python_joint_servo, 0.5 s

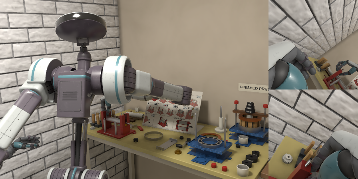R joints 82 38 -78 121 50 -59 33, 587 67 131, 5 8 -100, 62 78 10, 19, tips 26 41 154, 29 73 156, 6 89 154. L joints -47 1 44 122 140 -65 -24, 135 369 83, 46 -89 -4, -89 -46 -3, 60, tips 21 -18 153, 30 -98 155, 6 -98 154. Torso joints 515. Base. Camera -1166 -511 675, 96 20 -20, 19 -98 -5
right.servo_j([1.439, 0.668, -1.355, 2.109, 0.871, -1.031, 0.568])
right.gripper.move(0.019)
right.move_thumb(0.026, 0.041, 0.154)
right.move_index(0.029, 0.073, 0.156)
right.move_middle(0.006, 0.089, 0.154)
left.servo_j([-0.817, 0.020, 0.761, 2.123, 2.451, -1.129, -0.420])
left.gripper.move(0.060)
left.move_thumb(0.021, -0.018, 0.153)
left.move_index(0.030, -0.098, 0.155)
left.move_middle(0.006, -0.098, 0.154)
torso.move(0.515)
base.move(0.000, 0.000, 0.000)

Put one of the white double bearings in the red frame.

right.servo_j([1.439, 0.665, -1.354, 2.109, 0.868, -1.034, 0.575])
right.gripper.move(0.034)
right.move_thumb(0.036, 0.028, 0.152)
right.move_index(0.029, 0.078, 0.157)
left.move_thumb(0.022, -0.018, 0.153)
